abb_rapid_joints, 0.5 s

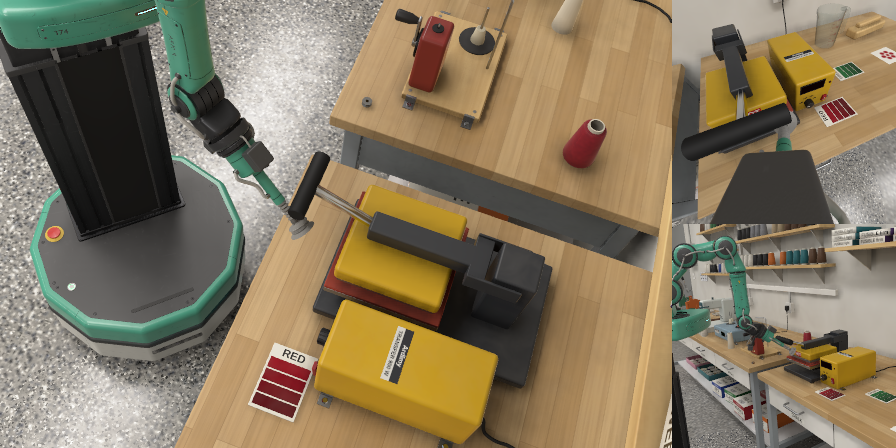R joints -26 31 38 108 -1 -49 1, 515 224 163, 70 35 -62, 44 -90 -1, 40. Torso joints 867. Camera 1022 -45 1206, -41 27 -87, 42 90 8
MoveAbsJ [-25.7,31.3,37.9,108.2,-0.9,-49.3,0.6], vmax, fine, tool0;
g_MoveTo 40.0;
Set_torso [867.2];

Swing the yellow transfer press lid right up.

MoveAbsJ [-27.6,18.2,29.7,114.0,-1.0,-30.2,0.9], vmax, fine, tool0;
